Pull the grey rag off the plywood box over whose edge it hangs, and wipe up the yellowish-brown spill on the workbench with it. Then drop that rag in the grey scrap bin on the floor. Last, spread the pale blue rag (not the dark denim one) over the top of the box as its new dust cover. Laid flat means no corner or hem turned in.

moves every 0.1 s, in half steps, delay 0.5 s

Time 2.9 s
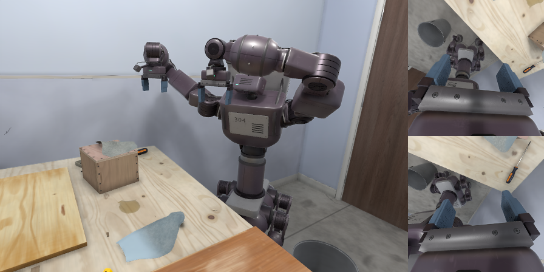C516 R444529539499600500409500540094e442505624 L512531470500600501409500541094e594501446

hold
R493508495500508500500
R482518489500518500500
R471530482500528500500
R465536478500534500500
R462540477500538500500
R462540475500540500500
R463540476500540500500
R461540476500538500500
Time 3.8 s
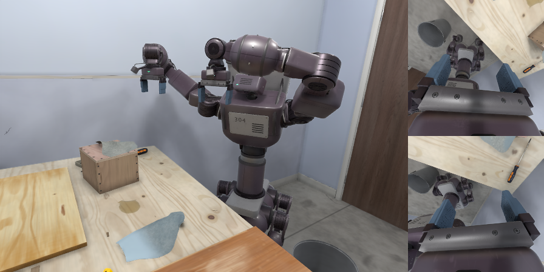C516 R441532537499600500412500548094e442504623 L512531470500600501409500541094e594501446

R462540477501538502500
R462538475500538503500
R463538476498538501500
R463540476500538500500
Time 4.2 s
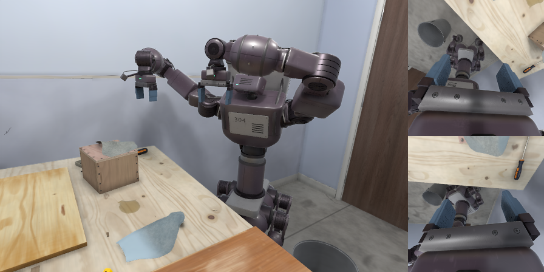C516 R434540532500600500429500570094e440504620 L512531470500600500409500541094e594501446

R462540477500540500500
R462540475500538500500
R462540475498538501500
R462540475498538501500
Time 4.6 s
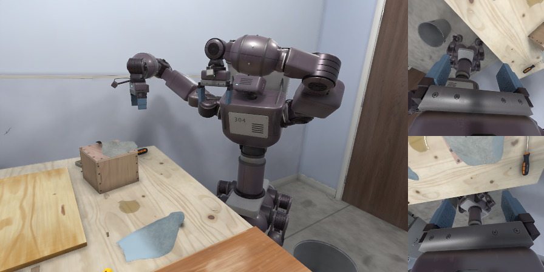C516 R426548527500600500451500587094e436505615 L512531470500600501409500541094e594501446

R465536478500536500500
R469532482500532500500
R478522487501522502500
R490510495
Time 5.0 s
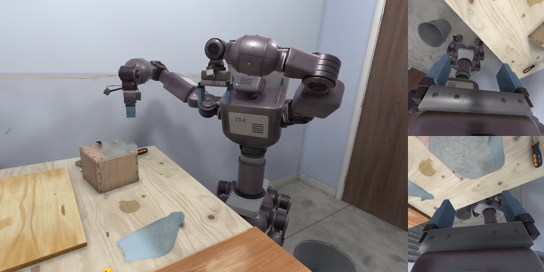C516 R418557522500600500477500597094e432508609 L512531470500600501409500541094e594501446

R499502498500502500500
hold
R500500500500500500476
R493508498
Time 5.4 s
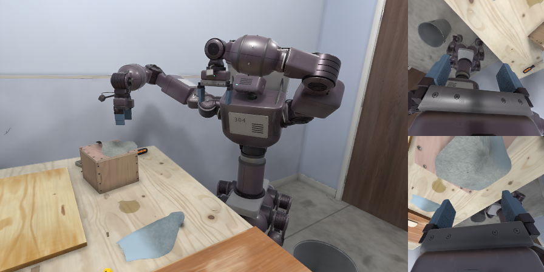C516 R411564518500600500501500600094e427513604 L512532470500600501409500541094e594501446

R486522496
R472546495
R458568494
R458580494
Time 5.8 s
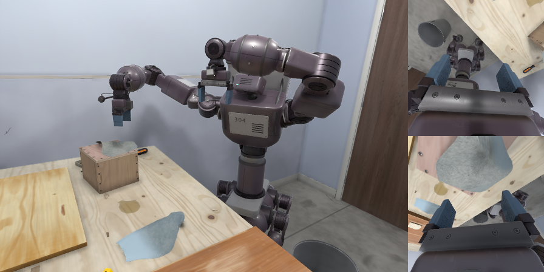C516 R411565517500600500504500600094e426514603 L512531470500600501409500541094e594501446

R469582495
R485570497
R494558500
R499544498498500501500
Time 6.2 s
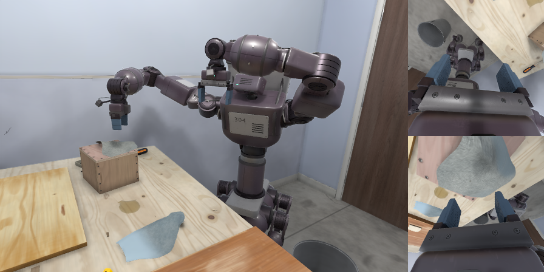C516 R406571517500600500504500600070e425516602 L512531470500600501409500541094e594501446

R500538500
R500524500
R500510500
hold
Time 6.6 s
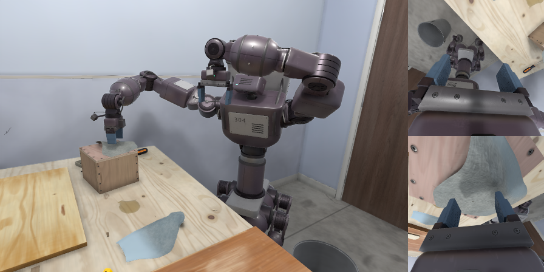C516 R401587516501600500504500600070e422522599 L512531470500600501409500541094e594501446

hold
R500508500
R500516500
hold
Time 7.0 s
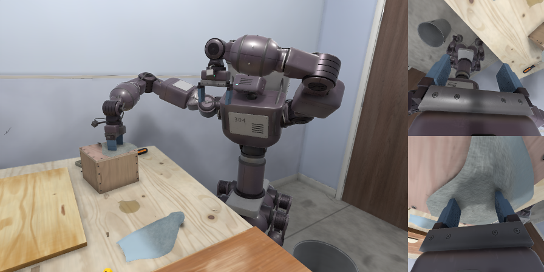C516 R401594515500600500504500600070e421524598 L512531470500600501409500541094e594501446

R501512502
hold
hold
R501516502502500499490
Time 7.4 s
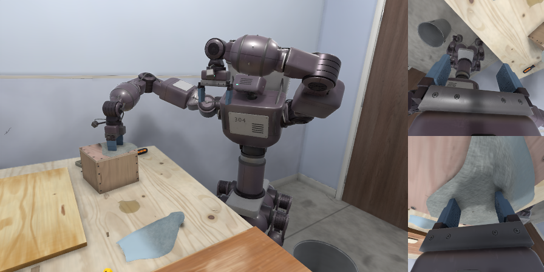C516 R401594515500600500504500600070e421525598 L512531470500600501409500541094e594501446

R501520502502500499490
R501520502503500500490
R501520502503500500490
R498522501502500499490
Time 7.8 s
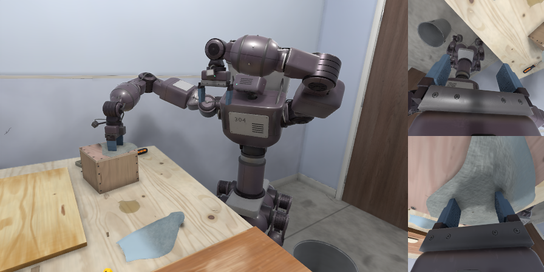C516 R401594515500600499504501600070e421525598 L512532470500600501409500541094e594501446

R500522503502500499490
R500520503503500500490
R498520501503500500490
R498522501502500499490
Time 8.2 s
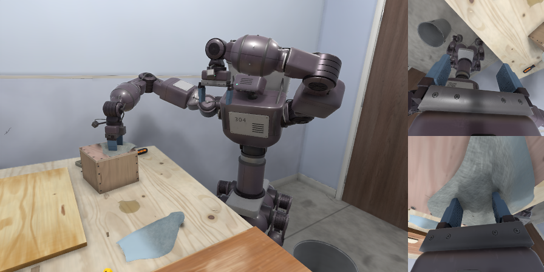C516 R401594515499600499504501600060e421525597 L512532470500600501409500541094e594501446

R500522503502500499490
R500520503503498500490
R500518503503498500490
R500504500502500499490
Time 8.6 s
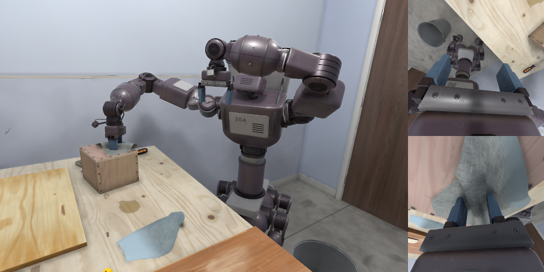C516 R401594515500600499504501600040e421525597 L512532470500600501409500541094e594501446

R503482497502500499490
R506446492500500500494
R509414489500500500495
R514410483
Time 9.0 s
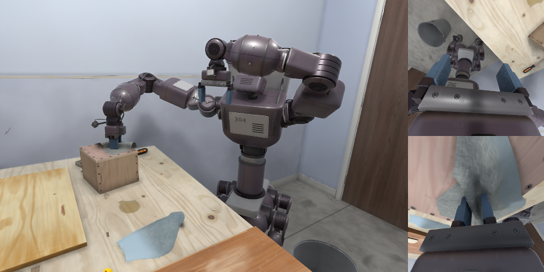C516 R401594515500600499503501600020e420525597 L512532470500600501409500541094e594501446

R517426474500498500500
R521452469500490500500
R524468466500480500500
R527482464502470499500
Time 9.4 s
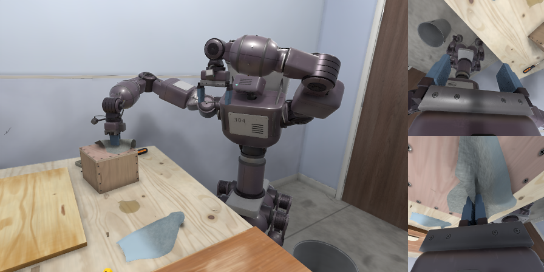C516 R402587514500600500503500600003e421524598 L511531470500600501409500541094e594501446

R528490460502464499500e484530463
R532502454500462500500e485530458
R535506451500462500500e485536452
R538508452500462500500
